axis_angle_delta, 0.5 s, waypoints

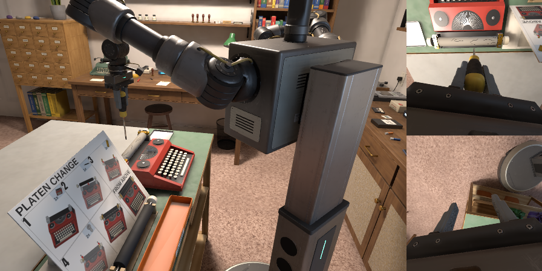R 482 -355 1045, 0 0 -100, -94 35 0, 70. L 555 328 1107, 0 0 -100, -49 87 0, 29. Base. Camera -442 701 1472, 71 -55 -44, -61 -80 2

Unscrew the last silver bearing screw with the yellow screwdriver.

right position: 0.0 0.0 0.0
left position: -4.3 4.6 -0.3; rotation: 0.01 0.01 -1.00 54.9; gripper: 0.0
base: 0.0 0.0 0.0
